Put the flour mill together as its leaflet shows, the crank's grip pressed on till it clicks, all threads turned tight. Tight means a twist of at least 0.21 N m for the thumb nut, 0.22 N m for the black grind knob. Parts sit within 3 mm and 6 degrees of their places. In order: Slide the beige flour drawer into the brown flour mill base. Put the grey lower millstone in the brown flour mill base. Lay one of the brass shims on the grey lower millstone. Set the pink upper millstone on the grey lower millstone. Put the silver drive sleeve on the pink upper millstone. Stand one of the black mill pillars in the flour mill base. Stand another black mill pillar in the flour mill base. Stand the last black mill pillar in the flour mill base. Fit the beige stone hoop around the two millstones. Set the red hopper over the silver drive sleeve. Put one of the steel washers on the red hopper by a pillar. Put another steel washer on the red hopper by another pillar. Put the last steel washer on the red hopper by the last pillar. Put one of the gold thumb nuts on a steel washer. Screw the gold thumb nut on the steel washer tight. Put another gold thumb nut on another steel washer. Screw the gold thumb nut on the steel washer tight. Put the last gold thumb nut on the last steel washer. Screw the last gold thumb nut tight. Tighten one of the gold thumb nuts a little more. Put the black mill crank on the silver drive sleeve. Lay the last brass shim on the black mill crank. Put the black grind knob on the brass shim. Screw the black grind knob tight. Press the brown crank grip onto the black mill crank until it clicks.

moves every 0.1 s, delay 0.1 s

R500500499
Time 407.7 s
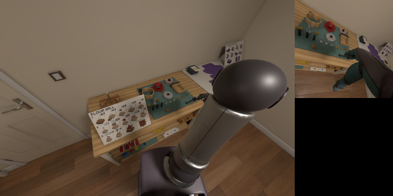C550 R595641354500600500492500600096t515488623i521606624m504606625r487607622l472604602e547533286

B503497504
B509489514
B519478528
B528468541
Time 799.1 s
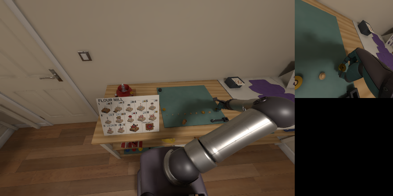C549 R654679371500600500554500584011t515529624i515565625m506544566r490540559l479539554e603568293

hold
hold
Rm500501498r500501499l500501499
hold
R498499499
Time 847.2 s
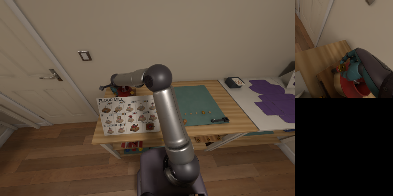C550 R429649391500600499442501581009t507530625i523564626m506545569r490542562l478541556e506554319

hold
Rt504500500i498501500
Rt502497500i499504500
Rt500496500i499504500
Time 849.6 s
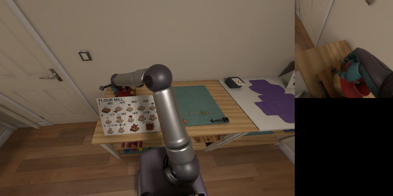C550 R429649391500600499442501581014t516527625i515568626m506545569r490542562l478541556e506554319

Rt491499500i508501500
Rt485504500i514496500
Rt484508500i516493500
Rt490509500i510492500
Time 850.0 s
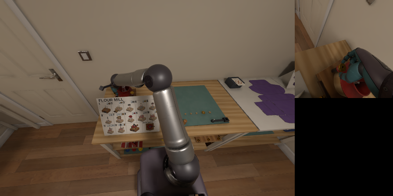C550 R429649391500600499442501581017t508526625i522569626m506545569r490542562l478541556e506554319

Rt500510499i501490499
Rt508512499i494488498
Rt511513498i493487496
Rt511507499i494491497
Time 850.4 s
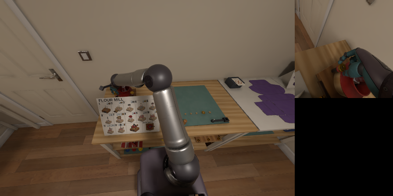C550 R429649391500600499442501581002t500535625i530560625m506545569r490542562l478541556e506554319

Rt511507499i494491497
Rt511507498i493491496
Rt512508498i493491496
Rt513509497i493491496
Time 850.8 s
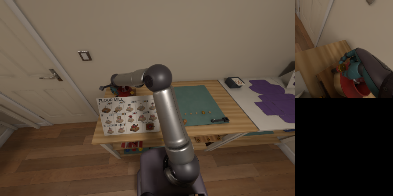C550 R429649391500600499442501581005t503533625i527561626m506545569r490542562l478541556e506554319

Rt513510497i493490496
Rt513512496i494489496
Rt511513496i495488496
Rt509514496
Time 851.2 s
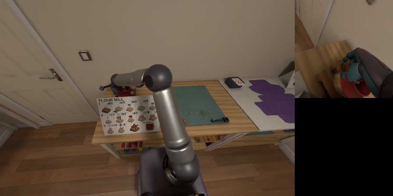C550 R429649391500600499442501581011t510529625i519565626m506545569r490542562l478541556e506554319

Rt504499500i498501500
Rt502496500i499504500
Rt499496500i500504500
Rt494498500i505502500
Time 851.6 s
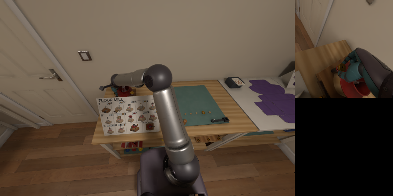C550 R429649391500600499442501581015t516527625i515568626m506545569r490542562l478541556e506554319

Rt487502500i512498500
Rt484507500i516494500
Rt487509499i512492499
Rt496510499i505491499
